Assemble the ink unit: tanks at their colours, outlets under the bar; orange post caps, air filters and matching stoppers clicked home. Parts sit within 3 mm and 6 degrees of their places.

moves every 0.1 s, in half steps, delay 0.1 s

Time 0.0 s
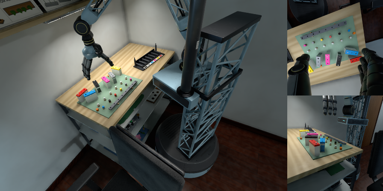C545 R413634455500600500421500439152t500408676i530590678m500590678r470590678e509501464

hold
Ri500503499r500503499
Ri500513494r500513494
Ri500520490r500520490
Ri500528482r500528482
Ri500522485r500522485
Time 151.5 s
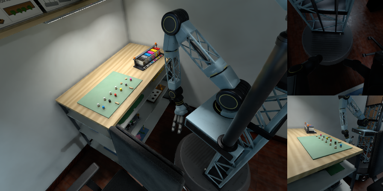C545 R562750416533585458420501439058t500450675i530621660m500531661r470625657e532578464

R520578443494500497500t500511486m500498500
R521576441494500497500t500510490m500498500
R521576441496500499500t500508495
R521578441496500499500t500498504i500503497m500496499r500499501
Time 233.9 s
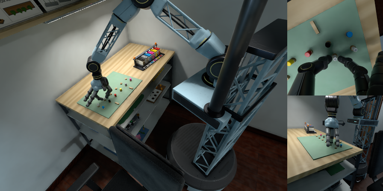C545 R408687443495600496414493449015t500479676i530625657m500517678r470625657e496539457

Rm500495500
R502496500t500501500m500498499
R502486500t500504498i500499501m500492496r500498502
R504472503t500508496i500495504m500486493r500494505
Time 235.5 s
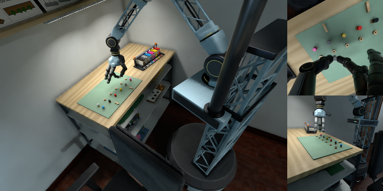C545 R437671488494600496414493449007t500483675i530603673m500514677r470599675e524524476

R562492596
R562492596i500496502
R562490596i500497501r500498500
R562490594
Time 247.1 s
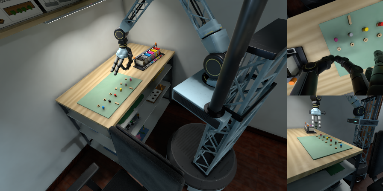C545 R450669508495600496421493440000t500488676i530616664m500507678r470613666e537524486

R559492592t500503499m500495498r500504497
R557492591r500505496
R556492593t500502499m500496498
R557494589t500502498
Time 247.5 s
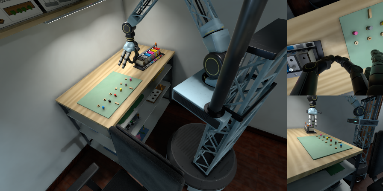C545 R462667527495600496421493440000t500488676i530611668m500507678r470612667e547524493

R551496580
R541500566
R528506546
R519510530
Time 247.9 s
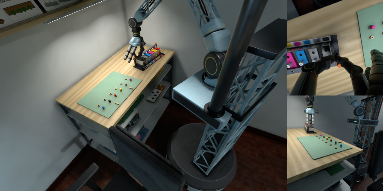C545 R473666544495600496421493440000t500487676i530611668m500507678r470612667e554527499

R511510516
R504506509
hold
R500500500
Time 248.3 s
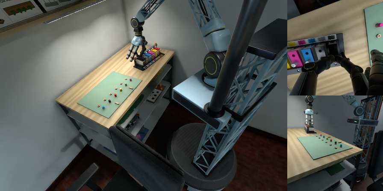C545 R475668549495600496421493440000t500487675i530611668m500507678r470612667e556528502

Rt500502499
Rm500497499
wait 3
R500490500t500499499i500501499m500501499r500504497
R500476498t500485501i500506495m500517501r500508494
R502456490t500470501i500512491m500534501r500508493
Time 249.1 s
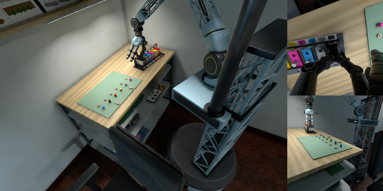C545 R475667549495600496420494440000t500487675i530611668m500507678r470612667e556528501

R502442476498498498500t500470501i500513490m500538501r500506495
R506448444495494493500t500475499r500505496e514468470
R509464414492492490500t500486499m500513499
R512480397490490488500
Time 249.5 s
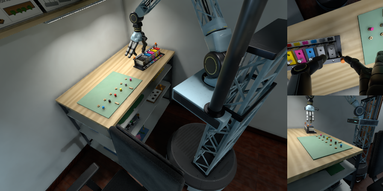C545 R476657543497600495422494438061t500459677i530624658m500543679r470617664e558522496

R511484392490488486500r500505495
R509488392490488486500t500499500r500504496
R509488392490490486500m500499500r500504496
R512490390490490486500
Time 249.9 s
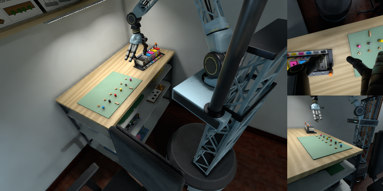C545 R478653521506599489426497433071t500452676i530625657m500547678r470620661e558516488

R512490390490490486500
R512492390488490486500
R511494392488490486500
R509498392488490486500
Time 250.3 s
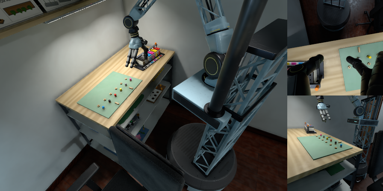C545 R481651498516597484431499428071t500452676i530625657m500546678r470621660e555511480

R510500390488490486500r500505496
R509502392486492485500
R511504392487492483500
R511504392487490483500r500501499
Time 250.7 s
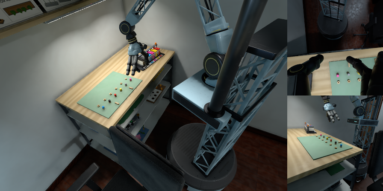C545 R484651475527594478436500423071t500452676i530625657m500546678r470624658e551510475

R512506390487490483500
R511506392486492485500
R511506394486492485500
R509506406488492486500
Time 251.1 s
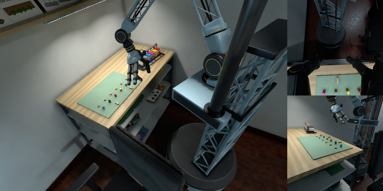C545 R486652453539588473442501419071t500452676i530625657m500546678r470625657e543512473

R506504422492494488500
R506504446493496493500
R504500466495498495500
R502500486
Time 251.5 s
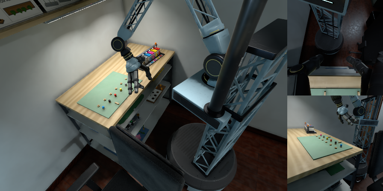C545 R488653436547583470446500416071t500452676i530625657m500546678r470625657e536514472

R501500496
hold
hold
hold
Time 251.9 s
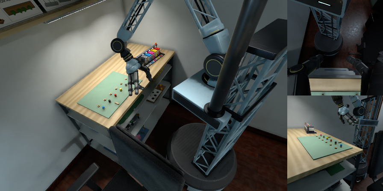C545 R488653434548582469446500416071t500452676i530625657m500546678r470625657e535515472

B491500500
B476500500
B460500500
B452500500
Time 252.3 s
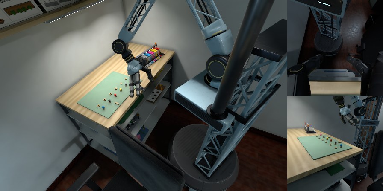C545 R492653429548582469446500416071t500452676i530625657m500546678r470625657e538515469

B451500500
B457500500
B470500500
B486500500
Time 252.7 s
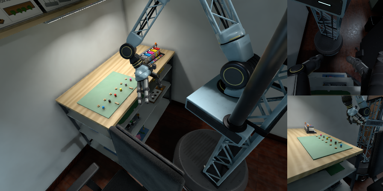C545 R504652414548582469446500416071t500452676i530625657m500546678r470625657e550515453

hold
hold
hold
hold
